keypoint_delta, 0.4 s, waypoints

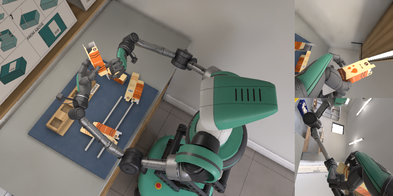R 0 1149 685, -80 22 -56, 43 -45 -78, 19, tips 17 23 106, 17 71 107, 6 44 69, -10 41 61, -21 40 56. L -50 1101 700, 57 -55 61, 42 -44 -79, 56, tips 15 -11 124, 24 -82 125, 6 -82 125, -10 -41 66, -22 -39 59. Base. Camera 2336, 14 88 45, 99 -16 0

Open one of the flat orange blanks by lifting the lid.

R500500499501498498497502505t500501500i500499500m500500500r500500501l501499500 L501501501495500505499496497t500500500i500500500m500500500r500500500l500500500 B500500500
